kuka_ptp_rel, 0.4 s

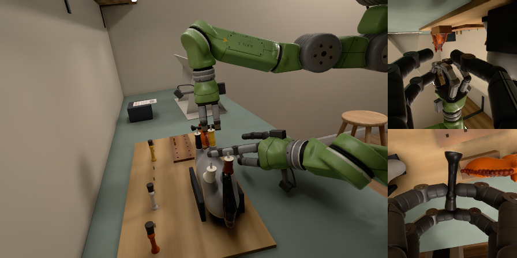R joints 16 -1 85 25 123 145 -144, 518 -326 92, -4 2 -100, -35 -94 -1, 6, tips 18 -11 131, 18 10 130, -18 7 130, -18 -5 130. L joints -29 6 -3 100 73 -56 -138, 491 -209 79, 35 -91 -22, 94 34 8, 21, tips 18 4 145, 18 -33 147, -18 -33 146, -18 107 125. Torso joints 663. Base. Camera 733 260 359, -24 -89 -38, -94 31 -12

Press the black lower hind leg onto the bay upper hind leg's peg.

R: PTP_REL {A1 2.88, A2 -23.24, A3 0.98, A4 24.33, A5 -1.03, A6 1.32, A7 1.87}
R: GRIP(0.0)
L: PTP_REL {A1 -0.03, A2 -0.49, A3 1.01, A4 -0.36, A5 -0.14, A6 -0.07, A7 0.23}
L: GRIP(21.7)
L: SET_ring({ring_x 0.0, ring_y 1.2, ring_z -0.3})
SET_torso({t1 -1.1})
